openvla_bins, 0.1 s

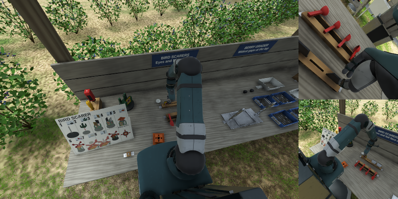R 167 4 929, -16 43 89, 19 90 -40, 14, tips 15 27 124, 21 57 126, 4 57 125. Base. Camera 852, 0 -60 -80

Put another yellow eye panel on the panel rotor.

128 132 133 128 129 129 38 128 128 128 128 128 128 128 128 128 128 128 128
